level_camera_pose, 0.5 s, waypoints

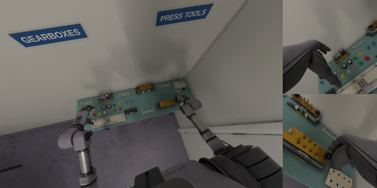R 326 849 267, -1 100 -1, -28 1 96, 20, tips 15 30 124, 22 66 125, 5 64 124, -12 42 56, -28 39 52. L -354 701 107, 1 97 23, 10 23 -97, 96, tips 15 12 123, 26 -105 124, 5 -106 125, -16 -106 122, -40 -102 103. Base. Camera 933, 0 93 36, 100 0 0
R581712317499600499472501596020t500500500i500500500m500500500r500500500l500500500 L412675277501597523510523403096t500500500i500500500m500500500r500500500l500500500 B500500500

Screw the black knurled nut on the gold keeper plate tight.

R581712317499600499575501566005t502513496i499493498m500494498r500501499l500501499 L411675277501598522511521403096
